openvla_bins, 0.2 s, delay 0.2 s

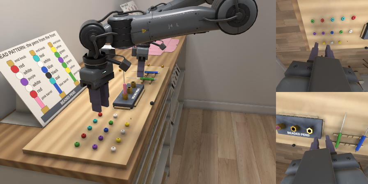R 11 -84 1157, -8 94 32, -1 -33 95, 26. L -111 38 759, 3 91 42, 49 -38 78, 27. Base. Camera 502, -4 -91 -42

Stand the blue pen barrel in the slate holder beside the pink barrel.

132 121 147 127 145 105 70 128 128 128 128 128 128 72 128 128 128
